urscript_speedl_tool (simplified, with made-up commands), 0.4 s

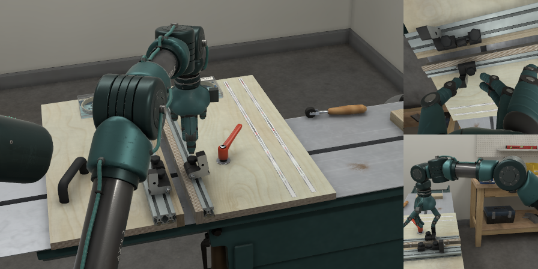R -60 817 1353, 0 100 0, -6 0 100, 36, tips 0 -29 144, 35 100 131, 12 26 147, -12 26 147, -35 100 131. Camera 944, -2 51 86, 100 4 0

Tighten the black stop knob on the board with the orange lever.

speedl(in_tool([0.002, -0.002, 0.088, 0.00, 0.00, -0.01]), a=5)
rq_move(182)
set_thumb([0.000, 0.000, 0.000])
set_index([0.000, 0.000, 0.000])
set_middle([0.000, 0.000, 0.000])
set_ring([0.000, 0.000, 0.000])
set_little([0.000, 0.000, 0.000])
